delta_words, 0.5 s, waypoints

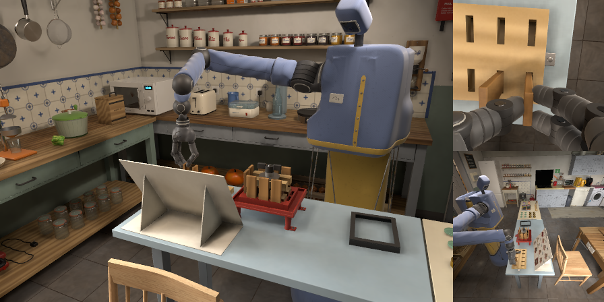R -204 554 1442, 0 100 0, -91 0 42, 4, tips 0 -14 176, 15 12 178, -15 12 177. Base. Camera 1520, -1 33 94, 100 3 0

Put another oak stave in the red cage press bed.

R right 9 up 86 near 4 cw 12 close 4t500527485i500477489m500478490 B500500500
